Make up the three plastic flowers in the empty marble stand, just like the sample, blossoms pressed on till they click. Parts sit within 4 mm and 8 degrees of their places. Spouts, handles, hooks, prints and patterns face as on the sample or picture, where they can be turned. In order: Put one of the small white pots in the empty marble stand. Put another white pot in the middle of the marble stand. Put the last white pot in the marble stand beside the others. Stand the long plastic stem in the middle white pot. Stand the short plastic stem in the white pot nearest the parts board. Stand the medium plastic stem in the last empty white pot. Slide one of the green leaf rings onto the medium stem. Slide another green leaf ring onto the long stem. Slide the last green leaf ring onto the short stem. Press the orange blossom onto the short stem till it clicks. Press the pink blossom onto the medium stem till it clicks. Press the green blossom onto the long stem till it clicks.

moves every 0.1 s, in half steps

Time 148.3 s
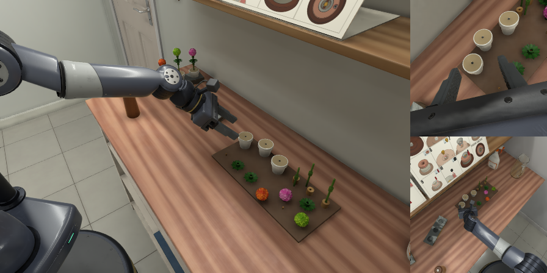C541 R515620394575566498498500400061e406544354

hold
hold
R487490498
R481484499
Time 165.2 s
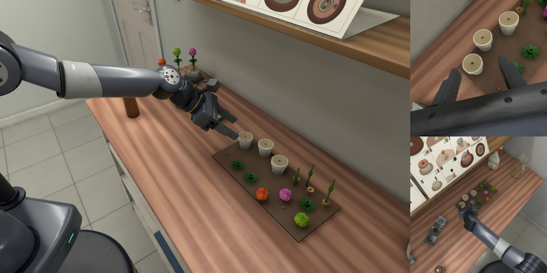C541 R515620394575566498498500400061e406544354

hold
R488490500
R482484501
R486486499
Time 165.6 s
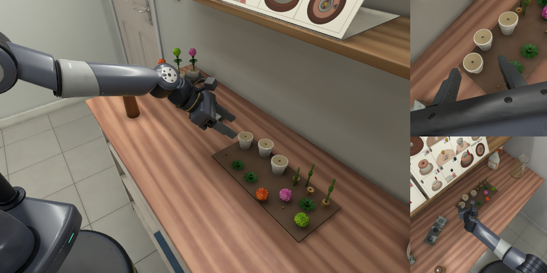C541 R513618394575566498498500400061e404543353

R496496497
R508506498
R515514498
R511510499
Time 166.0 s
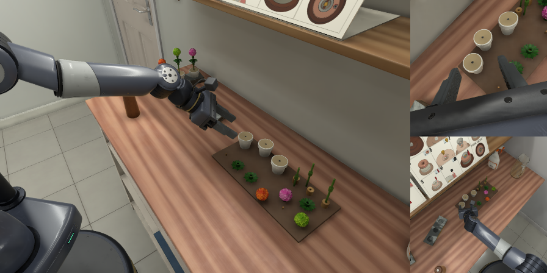C541 R514619394575566498498500400061e405544353

R503502498
hold
hold
R488490500
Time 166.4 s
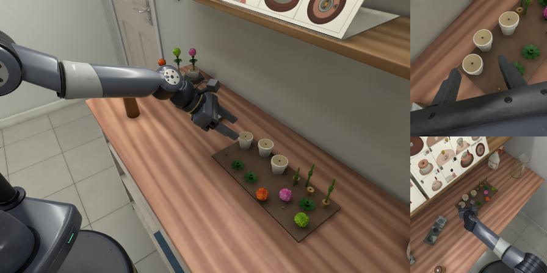C541 R515620394575566498498500400061e406544354

R481484499
R486486499
R497496499
R509506500
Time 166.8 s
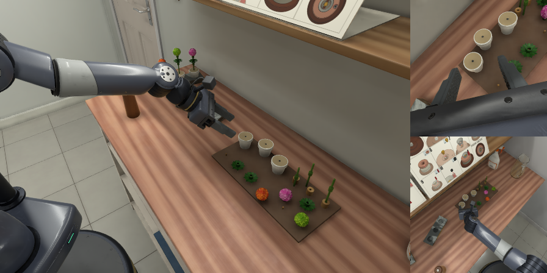C541 R513618394575566498498500400061e404543353

R515512498499500498500
R511510499
hold
hold
hold
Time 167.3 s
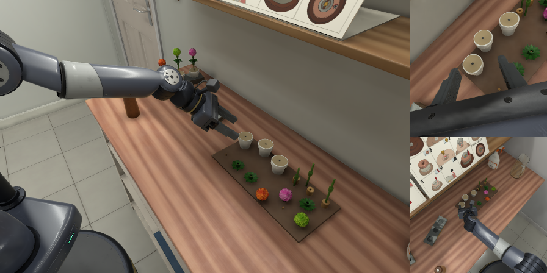C541 R515620394576565498498500400061e406544354

R490490499
R481484499
R483486498
R495496498501500502500
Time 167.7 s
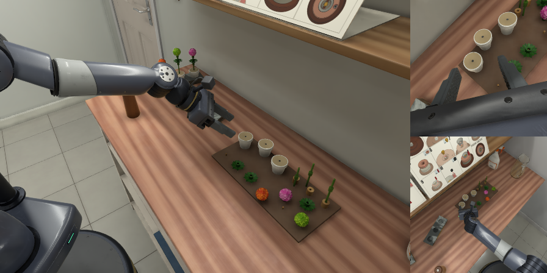C541 R512618394576565498498500400061e403543353

R508506498
R517512497
R512510498
hold
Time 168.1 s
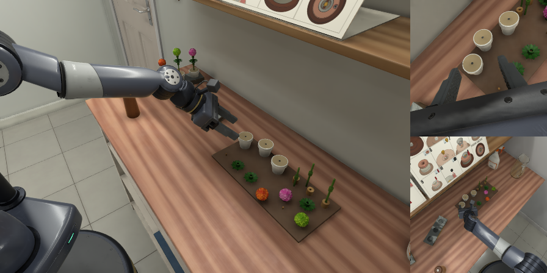C541 R515620394575566498498500400061e406544354

hold
R490490499
R481482499
R484484500
